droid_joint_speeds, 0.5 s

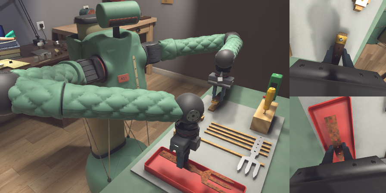R joints 120 50 -117 110 -74 81 -135, 727 -256 81, 0 0 -100, -16 99 0, 28. L joints 99 59 -89 130 99 -94 -9, 579 230 73, 0 0 -100, -99 -17 0, 28. Torso joints 445. Camera 1024 -714 625, -63 60 -49, 69 72 0

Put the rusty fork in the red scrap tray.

[-0.11, 0.00, -0.05, 0.03, -0.11, -0.11, 0.04, 0.83, 0.00, 0.00, 0.00, 0.00, 0.00, 0.00, 0.00, 0.82, 0.001]
